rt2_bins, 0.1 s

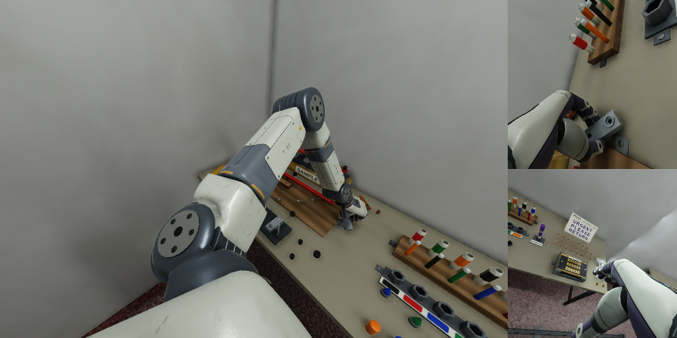R 340 -497 433, 0 0 -100, 100 0 0, 96, tips 15 -12 123, 21 106 124, 4 106 125, -13 107 122, -28 104 102. L 627 339 26, 19 26 -95, -86 51 -3, 24, tips 15 -22 124, 24 -61 126, 7 -61 126, -10 -40 60, -21 -40 54. Base. Head 67 36. Camera 85 80 610, 32 74 -59, 92 -40 0

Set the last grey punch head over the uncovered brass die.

0 128 128 128 128 128 128 0 128 128 128 128 128 128 128 128 128 128 128 128 128 128 128 126 129 135 128 128 126 229 128 128 128 128 128 128 128 128 128 128 128 128 128 128 128 128 128 128 128 128
